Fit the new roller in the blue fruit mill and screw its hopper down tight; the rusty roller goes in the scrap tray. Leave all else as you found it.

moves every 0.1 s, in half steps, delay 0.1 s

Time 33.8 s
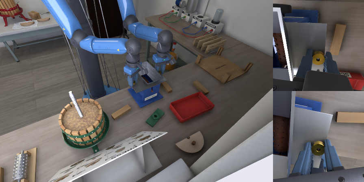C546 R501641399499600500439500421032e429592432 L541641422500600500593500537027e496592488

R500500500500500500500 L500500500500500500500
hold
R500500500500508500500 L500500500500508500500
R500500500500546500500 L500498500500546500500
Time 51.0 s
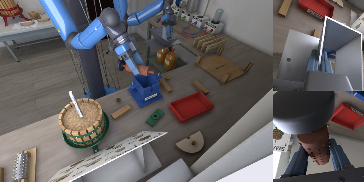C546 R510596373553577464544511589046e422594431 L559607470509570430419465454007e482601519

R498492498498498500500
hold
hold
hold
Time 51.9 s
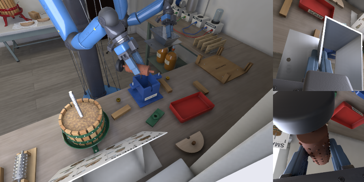C546 R511595373554577465541512590046e424594430 L560607471510571430419465453007e484601521

B507544521
B508551525
B509556527
B509557528
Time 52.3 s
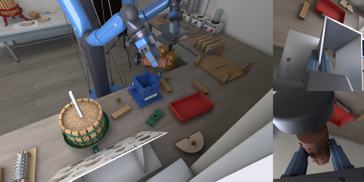C546 R535595389556577468535512593046e444594441 L578607491514570430422465448007e498601535

B508556527
B508553526
B507548524
B506541521
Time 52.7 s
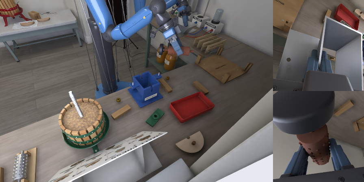C546 R565595414558577473528513595046e470594457 L600607518520570432427465442007e516601555

B505532516
B504521510
B502509504
hold
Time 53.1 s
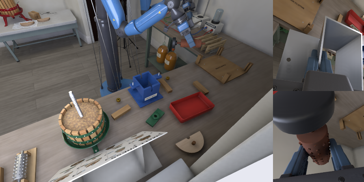C546 R583595430559577476523513596046e485594468 L612608537523570433430464439007e525601568

hold
hold
hold
hold
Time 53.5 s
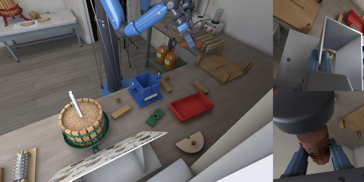C546 R581595428560577476523512597046e485594468 L610607535524571433430465438007e525601568

B500500500
R498502502 L500502502
R494510497e500514500 L496508498e500514500
R494522497e502528500 L492520497e500528500
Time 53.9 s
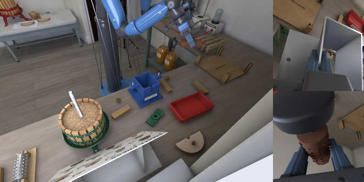C546 R582595430559577476523513597046e484594468 L611608536523570433430464438007e525601568

R496532498e502538500 L496532498e500538500
R500540502e500540500 L500542502e500540500
R500550504e496544502 L500550504e496542500
R500544504e498542500 L500546504e498542500
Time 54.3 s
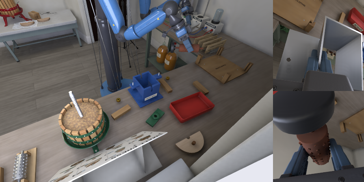C546 R581603429560577476523512597046e484602468 L610615535523570433430465438007e525608568

R496538500e500540500 L498538502e502540500
R496534498e500540500 L498534500e502540500
R496538500e500540500 L496536498e500540500
R498536500e502540500 L498534500e502540500
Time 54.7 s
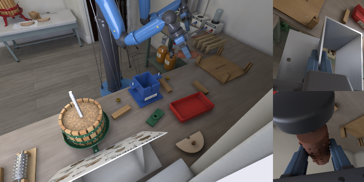C546 R581613429560577476523513597046e484611468 L611625536523570433430465438007e524617568

R498536502e502540500 L500536502e502540500
R498536502e500540500 L500538502e502540500
R498534502e502540500 L498534500e502540500
R498538500e500540500 L496536500e500540500
